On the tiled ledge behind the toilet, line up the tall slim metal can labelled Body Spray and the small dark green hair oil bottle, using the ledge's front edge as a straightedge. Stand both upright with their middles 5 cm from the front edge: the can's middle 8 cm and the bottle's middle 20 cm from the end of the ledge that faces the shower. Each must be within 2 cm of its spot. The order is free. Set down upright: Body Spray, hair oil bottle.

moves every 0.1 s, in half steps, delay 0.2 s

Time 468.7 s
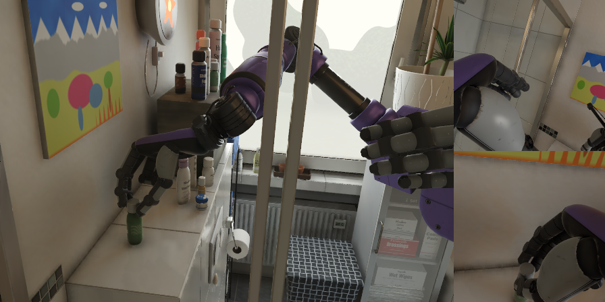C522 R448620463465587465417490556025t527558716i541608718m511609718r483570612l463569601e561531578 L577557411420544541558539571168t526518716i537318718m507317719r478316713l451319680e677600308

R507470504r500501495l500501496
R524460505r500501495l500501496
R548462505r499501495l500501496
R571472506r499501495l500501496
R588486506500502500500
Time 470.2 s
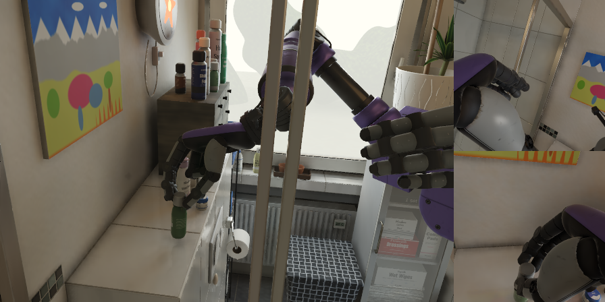C522 R477615465464586465418489556024t527558717i541607718m510609718r482575598l461573589e570526586 L577557411420544541558539571168t526518716i537318718m507317719r478316713l451319680e677600308

hold
R503498503
hold
hold
hold
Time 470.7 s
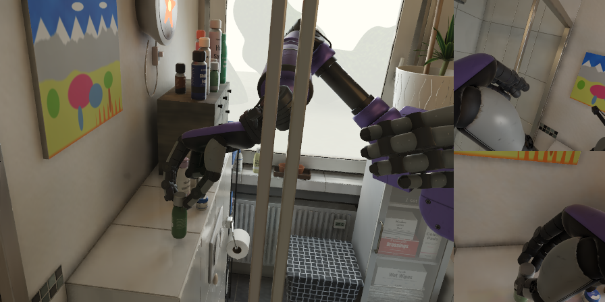C522 R477615465465587465418490556024t527558717i541607718m510609718r482575598l461573589e570526586 L577557411420544541558539571168t526518716i537318718m507317719r478316713l451319680e677600308

R504504501502500499500
R502512499504500495500
R502516499504500495500
R500514500
R501512502
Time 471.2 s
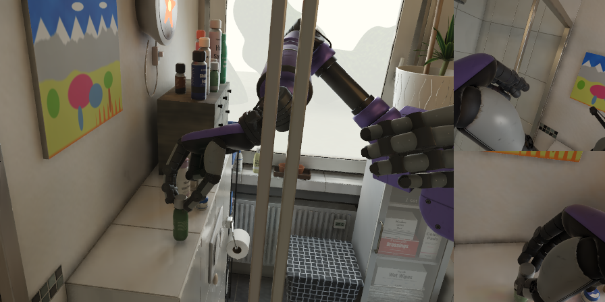C522 R478617464467588466418491556024t527558717i541607718m510609718r482575598l461573589e570525585 L577557411420544541558539571168t526518716i537318718m507317719r478316713l451319680e677600308

R503508503500500500500
hold
Rt501525492
hold
hold
